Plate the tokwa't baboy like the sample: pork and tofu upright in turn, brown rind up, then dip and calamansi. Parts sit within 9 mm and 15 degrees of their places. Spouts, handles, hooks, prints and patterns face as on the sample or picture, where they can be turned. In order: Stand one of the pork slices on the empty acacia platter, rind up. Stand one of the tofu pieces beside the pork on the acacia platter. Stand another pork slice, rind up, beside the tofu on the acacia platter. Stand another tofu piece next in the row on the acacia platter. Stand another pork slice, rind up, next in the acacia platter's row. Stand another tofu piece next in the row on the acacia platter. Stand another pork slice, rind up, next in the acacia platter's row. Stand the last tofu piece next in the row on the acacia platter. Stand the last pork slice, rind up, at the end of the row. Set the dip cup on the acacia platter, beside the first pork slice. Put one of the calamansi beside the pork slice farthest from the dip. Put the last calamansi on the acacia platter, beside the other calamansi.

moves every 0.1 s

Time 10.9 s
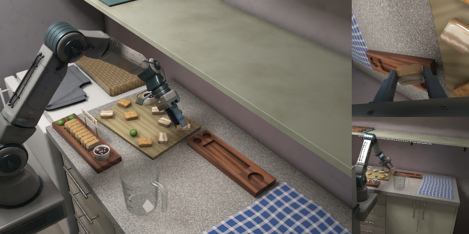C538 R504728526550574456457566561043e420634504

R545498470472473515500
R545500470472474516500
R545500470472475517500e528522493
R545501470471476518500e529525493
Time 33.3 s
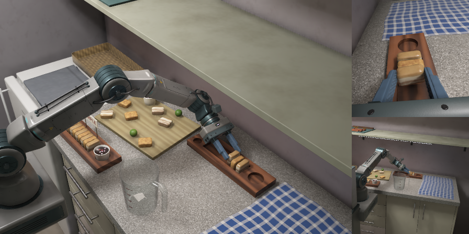C538 R547741501552550430420500440045e449669505

R501508497
R502506498
R501504499
hold
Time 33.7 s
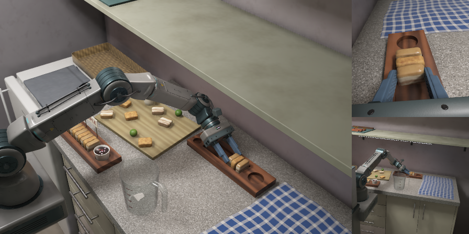C538 R547744501552550430420500440045e449670505

hold
hold
R500500500500500500519
hold
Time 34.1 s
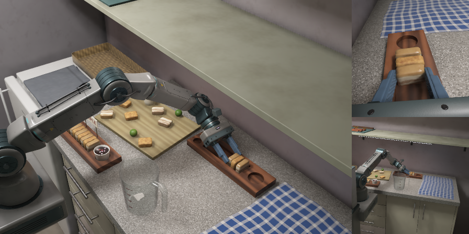C538 R547744501552550430420500440060e449670505

hold
hold
hold
hold
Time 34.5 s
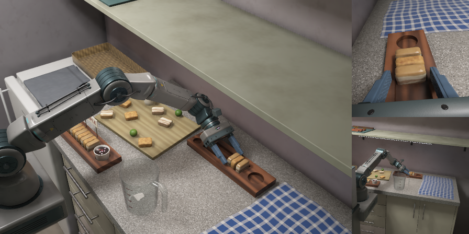C538 R547744501552550430420500440064e449670505

R498496502
R495491506501500501500
R488483513503500501500
R481479518506500502500
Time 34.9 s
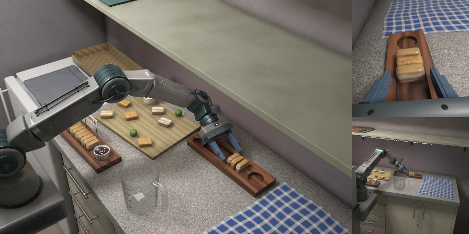C538 R545740503551551431420500440064e448667505

R472480523512501504500e485466490
R464485525517501505500e483461484
R459489525520501506500
R457491526520501507500
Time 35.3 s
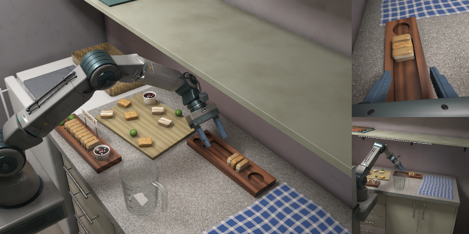C538 R531733513547568444419508442064e440651500

R457492526520502508500
R457494525520502508500
R456495525520502508500
R456496525520502509500
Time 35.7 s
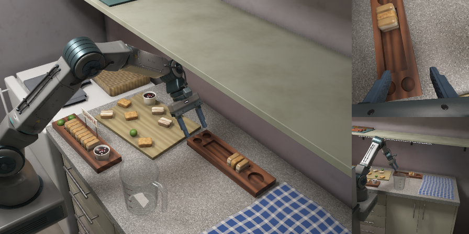C538 R513730524538585464417515447064e432639493

R456498525520503509500
R456499525519503509500
R456499526519503510500e488485480
R456499526519503511500e490488479
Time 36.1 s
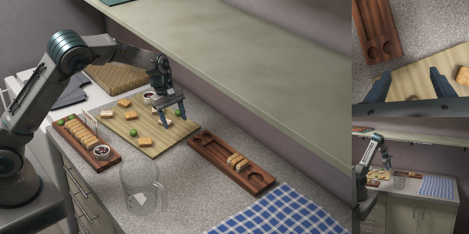C538 R494729534525596488413517455064e425631485

R457500525519503511500
R456501526519503511500
R456503526518503511500
R456504526518503512500
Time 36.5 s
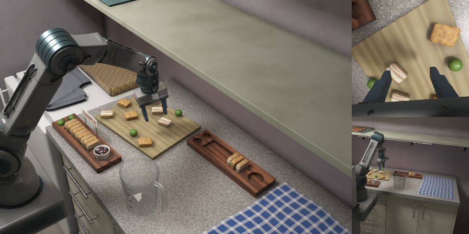C538 R476729545510599513408514463064e421627478

R457506527518503512500
R459508527518503512500
R463512525517503513500
R470514522516502513500
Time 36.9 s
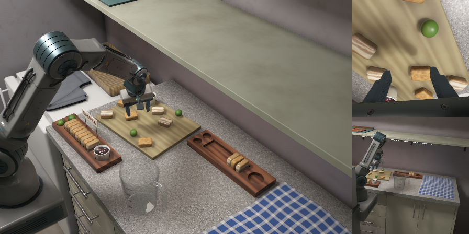C538 R458732555495593536405507470064e423627472

R481514516513502510500
R491511510509501507500
R497506504
R500502501
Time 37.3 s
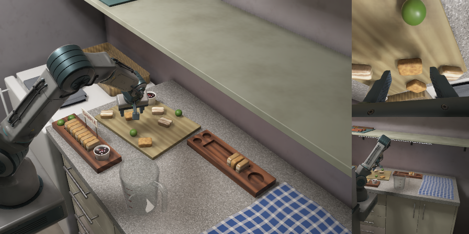C538 R453736560486587548404500472064e431633467

hold
hold
R499506504
R498511508500501500500
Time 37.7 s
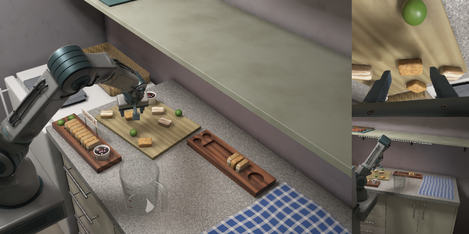C538 R453737561486587548404500472064e431634468

R497516511
R497518511
R498515509
R499510506
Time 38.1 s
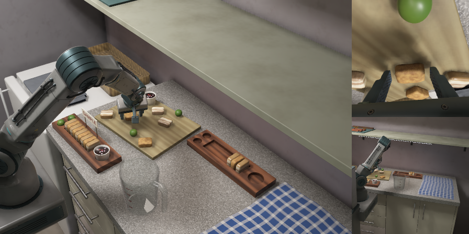C538 R452744565486587548404500473064e435637473

R500505502
hold
hold
hold
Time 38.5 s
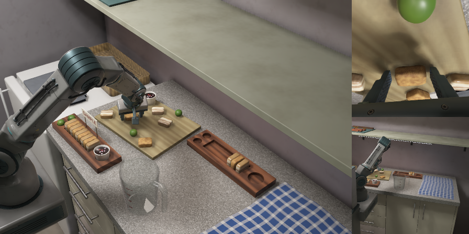C538 R452745566486587548404500473064e435638473

R499500500500500500481
hold
hold
R500500500500500500497
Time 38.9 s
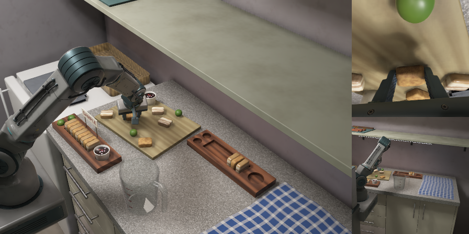C538 R451745565486587548404500473044e435638474

hold
hold
R500495500
R500486500
R500478500
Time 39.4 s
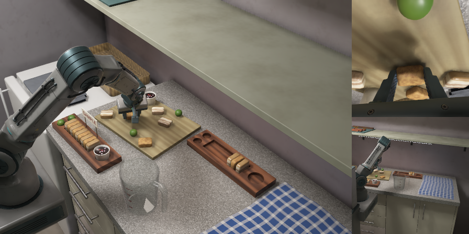C538 R451743566486587548404500473043e434636473

R500473500
R500478500
R500489500
hold
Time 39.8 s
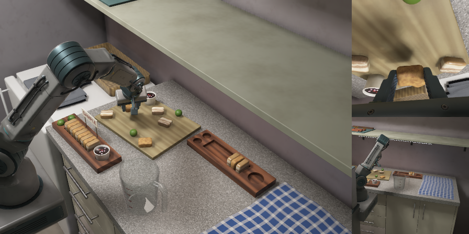C538 R451734565486587548404500473043e430633471

hold
hold
hold
R503497498498499498500
R508493494495499496500
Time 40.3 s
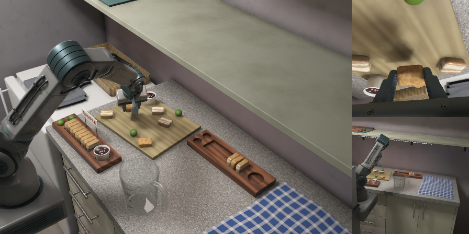C538 R452734565487588546404501472043e430632471

R518491488490498492500
R527491482486497488500
R537491477484497486500
R542492472484497487500
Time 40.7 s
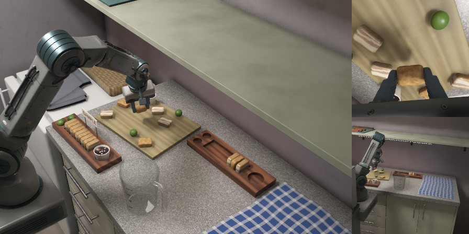C538 R465730557501596528406511467043e423628477

R546494470483497488500
R546496469483497488500
R545497470483497488500
R545498470482496488500
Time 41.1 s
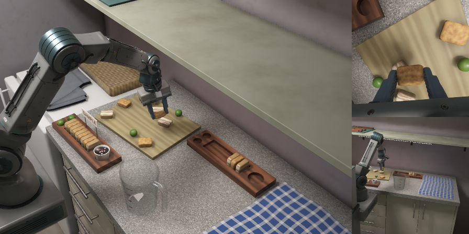C538 R484729545517598506410518459043e422628482

R546499470481496489500
R546500470481497489500e513512513
R545501470481497489500
R545502470481497490500
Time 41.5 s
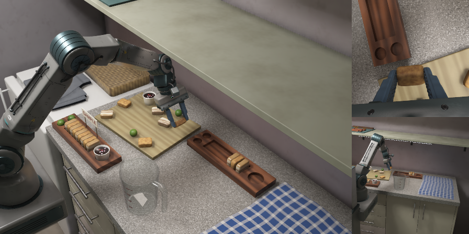C538 R503729532532593481416519450043e427633488

R545503471481497491500
R545503471481497491500
R545504470481497491500
R544505470480497492500
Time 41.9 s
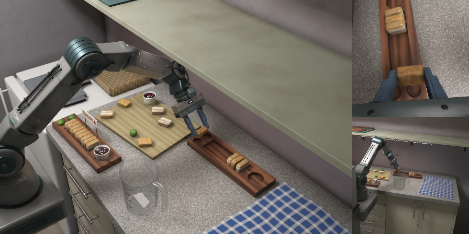C538 R522730520544580459420514442043e434641494

R544508470480498492500
R543510471480499492500
R538512475480499493500
R531514479480499494500
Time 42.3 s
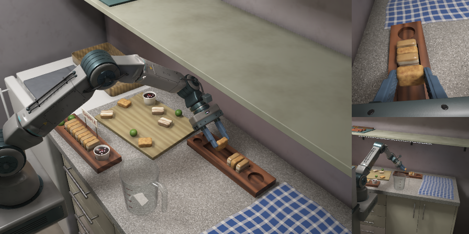C538 R539734509552561440422505437043e442654502

R521514486484499495500
R511511492490499497500
R504506496495499498500
hold
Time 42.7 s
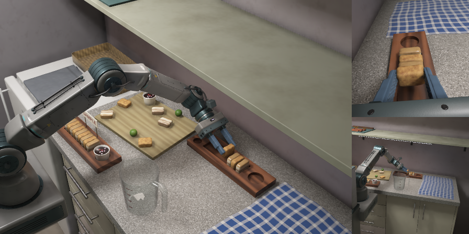C538 R543738506555550433423500436043e445663507

hold
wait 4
R500501500
hold
hold
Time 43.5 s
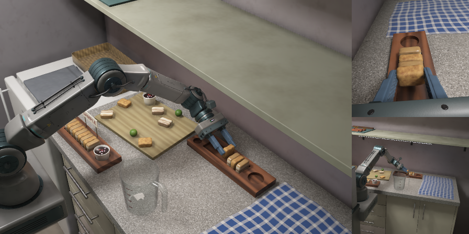C538 R543739506555550433423500436043e445663507

hold
hold
R501502498
R502506496
R502509496
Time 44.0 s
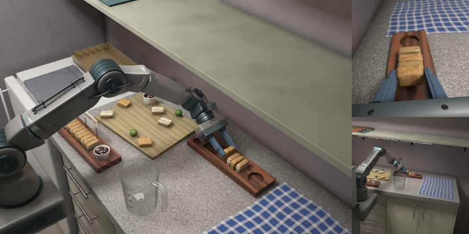C538 R544740505555550433423500436043e445664507

R502510497
R502508498
R502506498
R501503499
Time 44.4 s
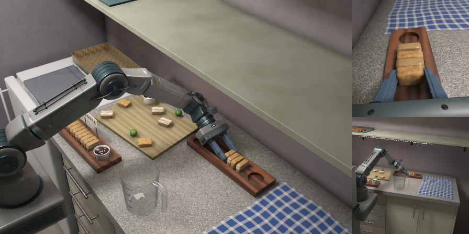C538 R544743504555550433423500436043e447666507

hold
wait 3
R500500500500500500520
hold
hold
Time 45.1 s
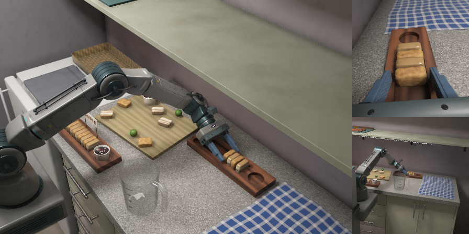C538 R544744504555550433423500436063e447666507

hold
hold
hold
hold
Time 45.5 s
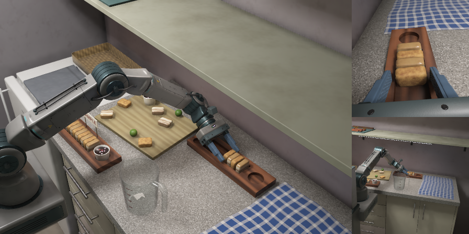C538 R544744504555550433423500436063e447666507

hold
R497496502
R494491506501500500500
R487483512503501500500e493484497
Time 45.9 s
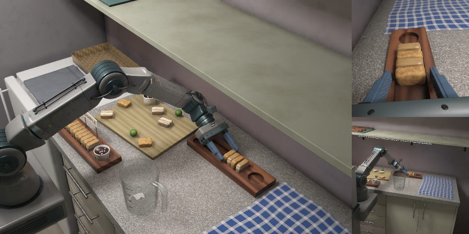C538 R543742505555550434423500436063e446665507

R480479517506501501500
R468481521511501502500
R458485524515502502500
R452488526518503502500
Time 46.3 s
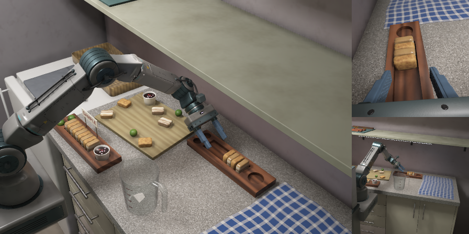C538 R531734513553560440422508438063e439652504

R451490526518504503500
R450492525518504504500
R450494525518504504500
R450495524518505504500
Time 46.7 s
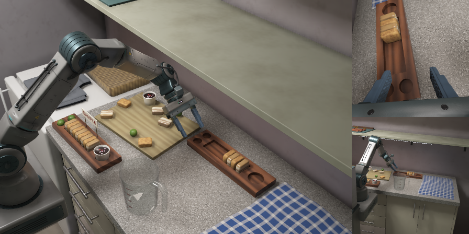C538 R510730524548576455418519446063e428638500

R450496524518505505500
R449496524518505506500
R449497524517505506500
R449498525517506506500e480483485
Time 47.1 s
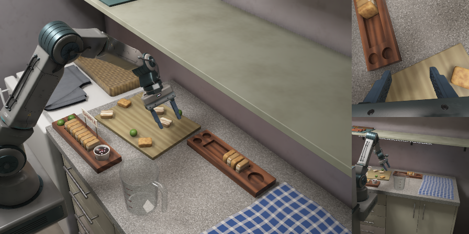C538 R489728533539588472413525457063e417628494

R449499526517506507500
R450499524517506508500
R449499524516506508500
R449500525516506508500
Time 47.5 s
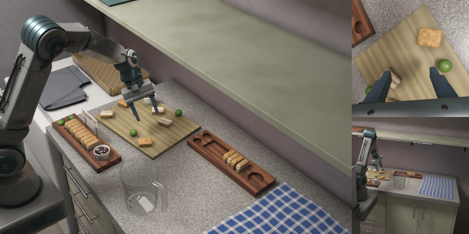C538 R468728543528595491408525471063e409622489

R450501525516507508500
R450503525516507509500
R450504526515506510500
R450506526515506510500
